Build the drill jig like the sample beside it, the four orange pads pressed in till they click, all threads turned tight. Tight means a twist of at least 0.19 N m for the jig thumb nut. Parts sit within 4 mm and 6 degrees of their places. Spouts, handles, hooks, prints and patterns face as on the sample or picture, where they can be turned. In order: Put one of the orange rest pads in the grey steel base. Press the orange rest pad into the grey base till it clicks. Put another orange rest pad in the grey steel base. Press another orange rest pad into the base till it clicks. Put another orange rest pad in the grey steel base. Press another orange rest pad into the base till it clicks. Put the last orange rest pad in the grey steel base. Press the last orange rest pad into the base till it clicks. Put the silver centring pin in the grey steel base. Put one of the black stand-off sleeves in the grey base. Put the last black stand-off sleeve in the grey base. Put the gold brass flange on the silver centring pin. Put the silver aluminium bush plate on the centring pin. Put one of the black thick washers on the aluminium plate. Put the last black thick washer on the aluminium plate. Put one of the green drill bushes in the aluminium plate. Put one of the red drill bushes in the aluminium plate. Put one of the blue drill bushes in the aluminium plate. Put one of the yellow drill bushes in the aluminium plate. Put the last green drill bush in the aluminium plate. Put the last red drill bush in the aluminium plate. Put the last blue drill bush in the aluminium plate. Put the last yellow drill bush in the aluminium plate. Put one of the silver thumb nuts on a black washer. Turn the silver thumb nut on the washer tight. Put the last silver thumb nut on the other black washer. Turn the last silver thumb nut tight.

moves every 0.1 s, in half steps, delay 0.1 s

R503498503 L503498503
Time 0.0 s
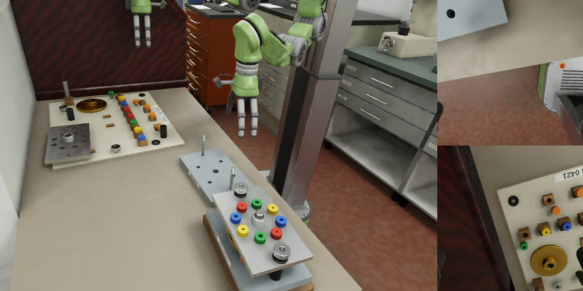C532 R431573547500600500520500402126t518426647i518574647m482574647r482426647e494527589 L520605453500600500480500598126t518574647i518426647m482426647r482574647e562566514

B502503503
B506510511
B511521523
B517532535
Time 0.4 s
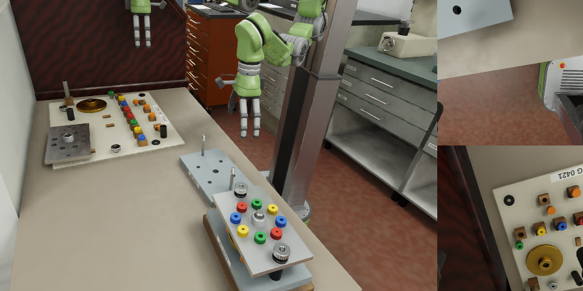C532 R431573543500600499522499402126t518426647i518574647m482574647r482426647e493527586 L522604450500600500478500598126t518574647i518426647m482426647r482574647e562566512

L500506489 B522542545
B526549552
B528555558
B530559563
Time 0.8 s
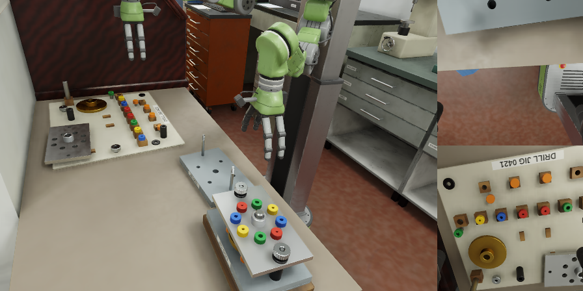C532 R432574502500600500534500406126t518426647i518574647m482574647r482426647e489527558 L535605423500600500466500594126t518574647i518426647m482426647r482574647e566566492

B530561565
R506496505 B530559564
B528557562
B526552557
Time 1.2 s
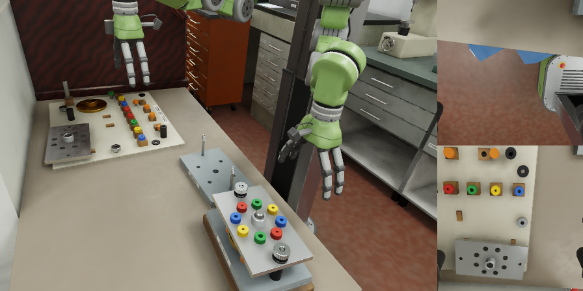C532 R444573449500600500551500414126t518426647i518574647m482574647r482426647e489527515 L559605389500600501449500586126t518574647i518426647m482426647r482574647e577566464

B523545549
B520537540
B515527530
B509516518
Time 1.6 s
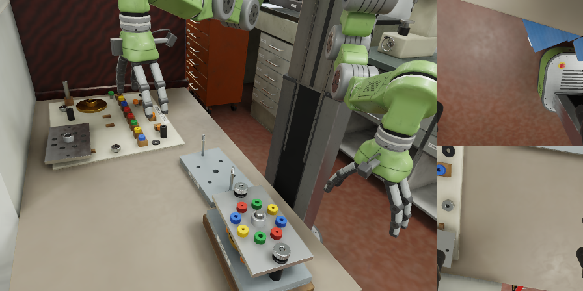C532 R458574411500600501562501422126t518426647i518574647m482574647r482426647e495527481 L581606368500600501438499578126t518574647i518426647m482426647r482574647e589566443

hold
hold
hold
hold
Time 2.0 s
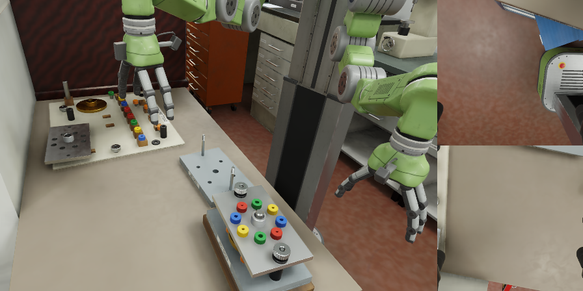C532 R460573407500600500564500423126t518426647i518574647m482574647r482426647e497527474 L584605366500600500436500577126t518574647i518426647m482426647r482574647e592566439

hold
hold
hold
hold
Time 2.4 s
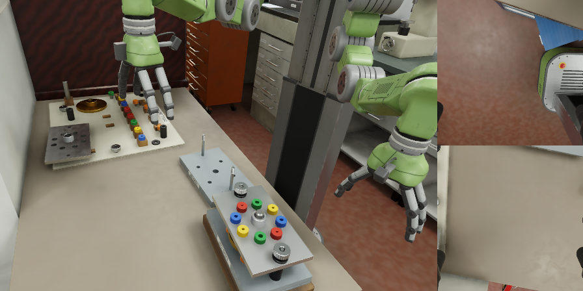C532 R461574406500600500564500423126t518426647i518574647m482574647r482426647e497527473 L584605365500600500436500577126t518574647i518426647m482426647r482574647e592566439

hold
hold
hold
R501506502e499506496 L501506502e499508496
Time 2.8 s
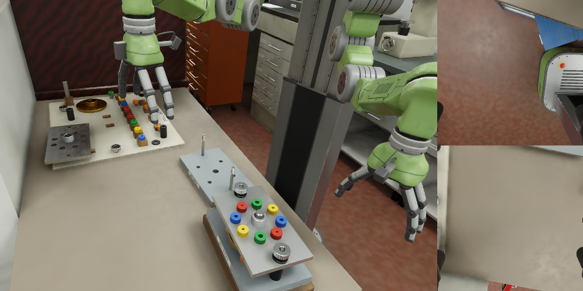C532 R460573407500600500564500423126t518426647i518574647m482574647r482426647e497527473 L584605366500600500436500577126t518574647i518426647m482426647r482574647e592566439

R503520501e499520496 L502520499e499522496
R503534501e499534498 L501534502e499536498
R501538504e499540498 L501538502e499540498
R499532504e497534499 L499532504e499534498
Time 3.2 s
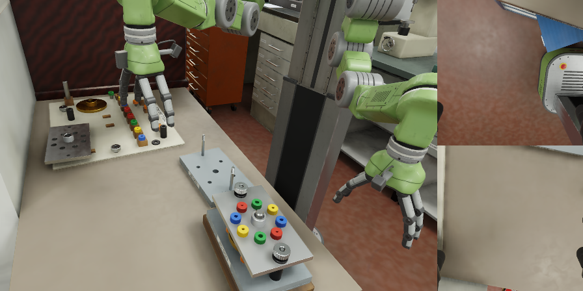C532 R461579406500600500564500423126t518426647i518574647m482574647r482426647e497531473 L584611366500600501436500577126t518574647i518426647m482426647r482574647e592570439

R499516504 L499516504
hold
hold
hold
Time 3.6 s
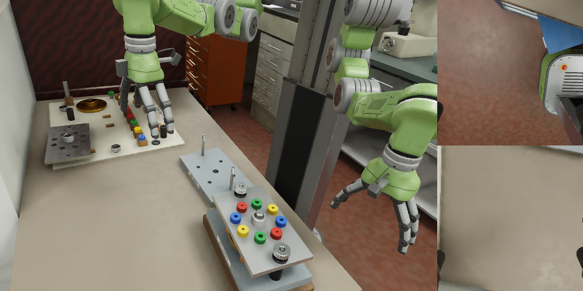C532 R461582406500600500564500423126t518426647i518574647m482574647r482426647e497535473 L584614366500600500436500577126t518574647i518426647m482426647r482574647e592574439

hold
E499500
E486501
E459504
E424507
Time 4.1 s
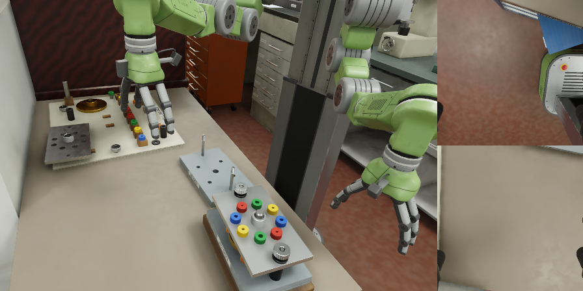C532 R461582406500600500564500423126t518426647i518574647m482574647r482426647e497536473 L584614366500600500436500577126t518574647i518426647m482426647r482574647e592574439

E394510
E379511
E382510
E403508
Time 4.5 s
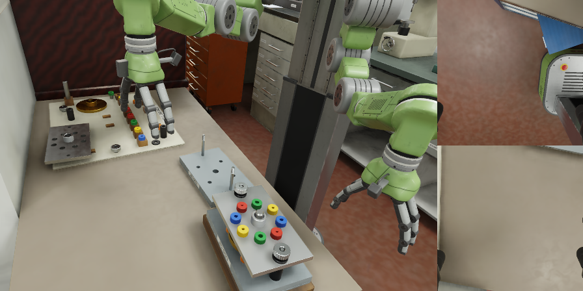C532 R461582406500600500564500423126t518426647i518574647m482574647r482426647e497536473 L584614366500600500436500577126t518574647i518426647m482426647r482574647e592574439

E438505
hold
hold
hold
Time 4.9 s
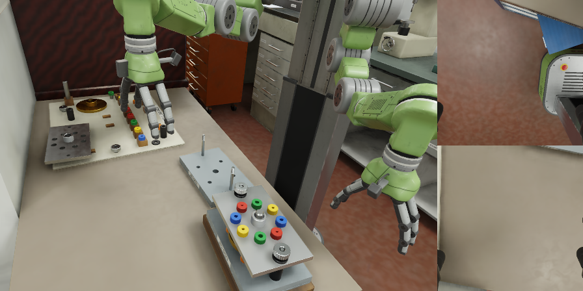C532 R461582406500600500564500423126t518426647i518574647m482574647r482426647e497536473 L584614366500600500436500577126t518574647i518426647m482426647r482574647e592574439

hold
hold
hold
R500500509t500503500i500497500m500497500r500503500
R497502517t500508500i500492500m500492500r500508500
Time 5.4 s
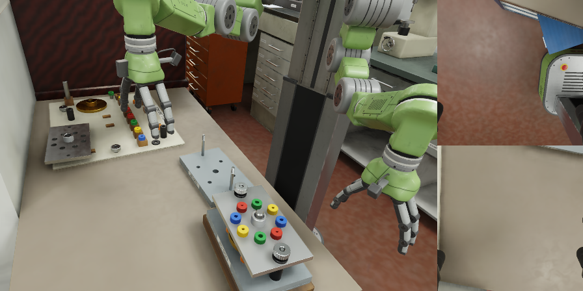C532 R461582406500600500564500423126t518426647i518574647m482574647r482426647e497536473 L584614366500600500436500577126t518574647i518426647m482426647r482574647e592574439

R496504528499502502500t500512500i500488500m500488500r500512500 L501498503
R495508536498504503500t500511500i500489500m500489500r500511500
R492512546496504503500t500508500i500489500m500489500r500511500
R489514556495504504500t500506500i500489500m500489500r500511500
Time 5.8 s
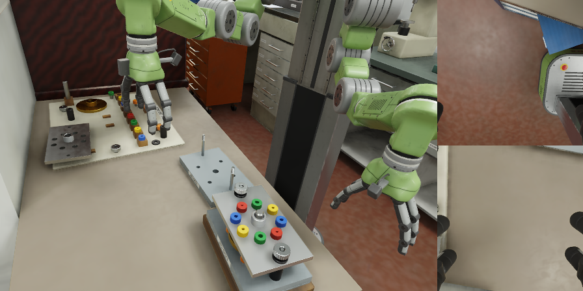C532 R460583412498600499562500422106t518439647i518561647m482561647r482439647e497539477 L584614366500600500436500577126t518574647i518426647m482426647r482574647e592574439

R488514562497504505500t500505500i500489500m500489500r500511500
R488514562497506505500t500505500i500489500m500489500r500511500
R488514562497506505500t500507500i500489500m500489500r500511500
R489514560497506505500t500508500i500489500m500489500r500511500
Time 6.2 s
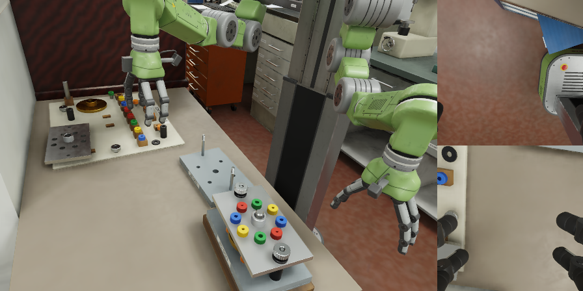C532 R457586424495600496559500420086t518446647i518548647m482548647r482452647e500547487 L584614366500600500436500577126t518574647i518426647m482426647r482574647e592574439

R489516560497506505500t500509500i500489500m500489500r500511500
R488516562497506505500t500509500i500488500m500488500r500512500
R488516562497506505500t500509500i500488500m500488500r500512500
R488514562497506505500t500508500i500488500m500488500r500512500
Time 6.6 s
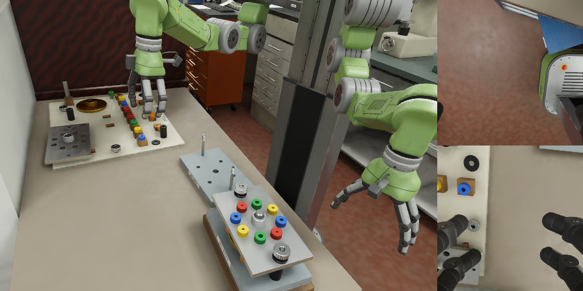C532 R454590436490599493556500417063t518456647i518535647m482535647r482465647e502555497 L584614366500600500436500577126t518574647i518426647m482426647r482574647e592574439

R489514560497506505500t500510500i500489500m500489500r500511500
R489514560497508505500t500512500i500494500m500494500r500506500
R489516560498508508500t500512500i500495500m500495500r500505500
R488516562498506508500t500506499i500497499m500497499r500503499e518524542
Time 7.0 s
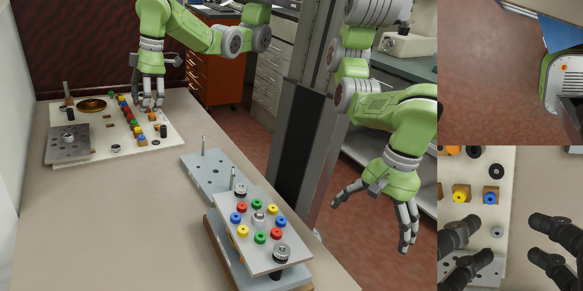C532 R452593448486599491552499415039t518469647i518524647m482524647r482476647e506561506 L584614366500600500436500577126t518574647i518426647m482426647r482574647e592574439

R489516560496506507500t500508497i500485495m500485495r500515495
R489514560497506505500t500503500i500499500m500499500r500501500
R489514560497506505500t500505499i500494498m500494498r500506498e517530535
R487516559499506506500t500511497i500488496m500488496r500512496
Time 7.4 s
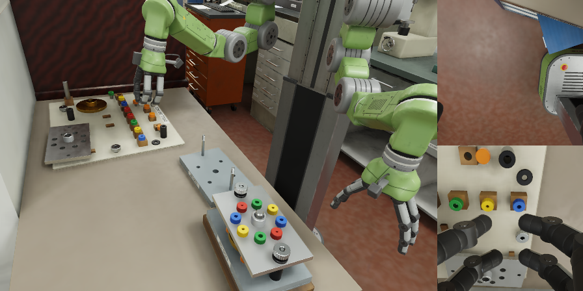C532 R449596460481597489548499412024t518477646i518517645m482517645r482483645e510566516 L584614366500600500436500577126t518574647i518426647m482426647r482574647e592574439

R489518560498508508500t500501500i500505501m500505501r500495501
R489514560498508508500
R489516560497506505500t500495503
R489514560497506505500
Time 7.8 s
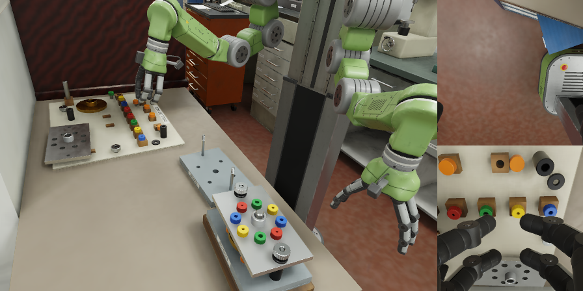C532 R446599472475596488544500410024t518479646i518519646m482519646r482481646e514573523 L584614366500600500436500577126t518574647i518426647m482426647r482574647e592575438

R489514560499506506500
R490514559499506506500
R489514551498504503500
R491512545498504503500
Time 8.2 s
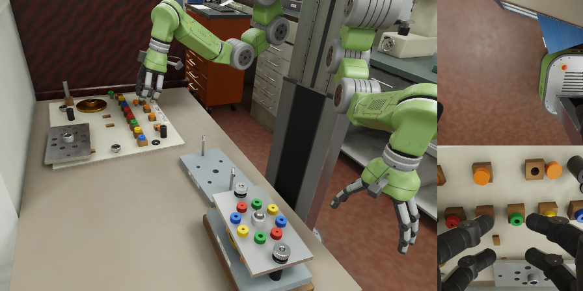C532 R444602484471595487540500409028t518478647i518522646m482522646r482478646e519577529 L584614366500600500436500577126t518574647i518426647m482426647r482574647e592575438

R493510537500504504500
R497508530
R498504520
R498502512
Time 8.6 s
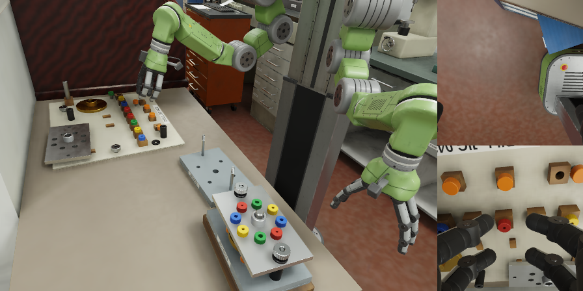C532 R442604490469594487539500408028t518478647i518522646m482522646r482478646e522579532 L584614366500600500436500577126t518574647i518426647m482426647r482574647e592575438

hold
R500500504499500502500
hold
hold
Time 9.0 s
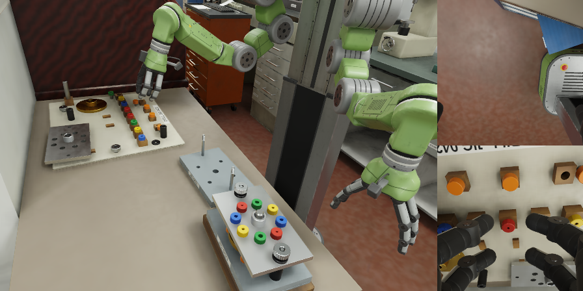C532 R442604491468594487539500408028t518478647i518522646m482522646r482478646e522579533 L584614366500600500436500577126t518574647i518426647m482426647r482574647e592575438

hold
R502500501
R502506501
R502516501500496500500
R503528502500492500500
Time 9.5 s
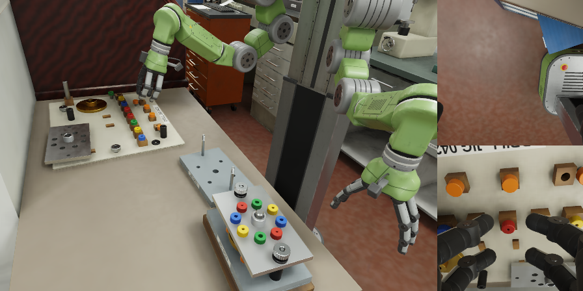C532 R442605491468594487539500408028t518478647i518522646m482522646r482478646e523580533 L584614366500600500436500577126t518574647i518426647m482426647r482574647e592575438

R503540502500490500500
R505542503500490500500
R503532502500492500500
R503518502
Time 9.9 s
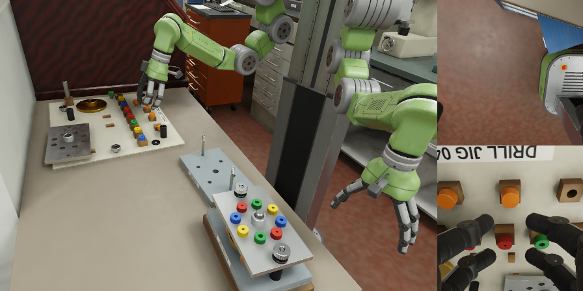C532 R443613491469594485545500411028t518478647i518522646m482522646r482478646e525583534 L584614366500600500436500577126t518574647i518426647m482426647r482574647e592575438

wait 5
R501498503
hold
hold
hold
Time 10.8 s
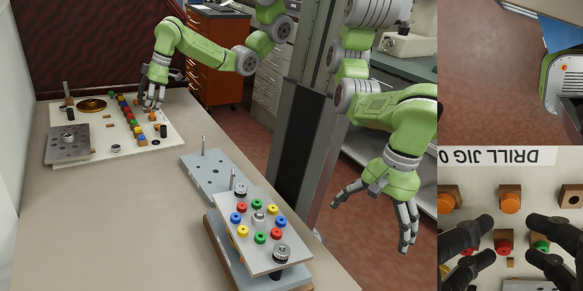C532 R443615491469594484546500411028t518478647i518522646m482522646r482478646e525584535 L584614366500600500436500577126t518574647i518426647m482426647r482574647e592575438

R501512503
R501524503
R501528503
R501524503t500504500i500498500m500498500r500502500
R501516503t500506500i500492500m500492500r500508500
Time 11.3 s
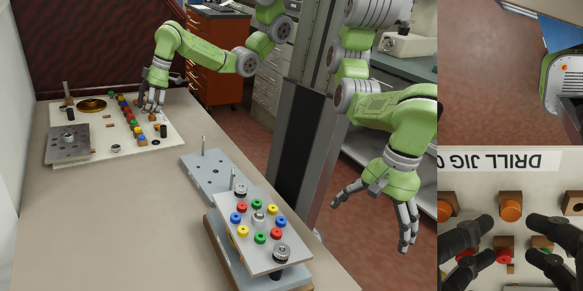C532 R443618491470594484546500411028t518478647i518522646m482522646r482478646e526585535 L584614366500600500436500577126t518574647i518426647m482426647r482574647e592575438

R501508503i500490500m500490500r500510500
Rt500506500i500495500m500495500r500505500
Rt500505500i500501500m500495500r500505500
Rt500507497i500491496m500493497r500507497
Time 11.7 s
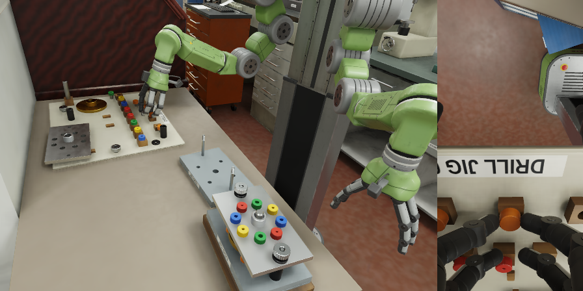C532 R443621491469594484546500411017t518484647i518517647m482514647r482486647e527586535 L584614366500600500436500577126t518574647i518426647m482426647r482574647e592575438

Rt500512494i500480492m500484493r500516493
Rt500514492i500474488m500481490r500519490
R502496501t500515493
R502486501m500487493r500513493
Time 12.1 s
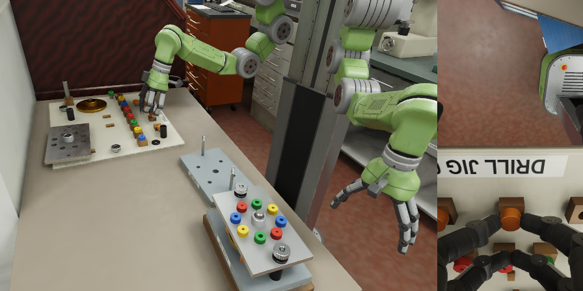C532 R443621491470594484546500411014t518486646i518516646m482506643r482494643e527586535 L584614366500600500436500577126t518574647i518426647m482426647r482574647e592575438

R501472503i500476489
R501468503
R501472503
R502482501
